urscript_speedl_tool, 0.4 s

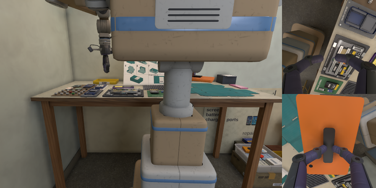R 309 90 841, 0 100 0, -53 0 -85, 10, tips 0 -13 144, 0 14 145. L -190 87 793, 0 100 0, -38 0 93, 23, tips 0 20 130, 0 -19 130. Base. Camera 1029, 0 25 97, 100 -1 0

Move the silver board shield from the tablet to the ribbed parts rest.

speedl(in_tool([0.003, -0.001, 0.001, 0.00, 0.00, 0.00]), a=5) # right
rq_move(255) # right
set_thumb([0.000, 0.000, 0.000]) # right
set_index([0.000, 0.000, 0.000]) # right
speedl(in_tool([-0.003, -0.001, -0.001, 0.00, 0.00, 0.00]), a=5) # left
rq_move(209) # left
set_thumb([0.000, 0.000, 0.000]) # left
set_index([0.000, 0.000, 0.000]) # left
set_base([0.009, -0.106, -0.544])
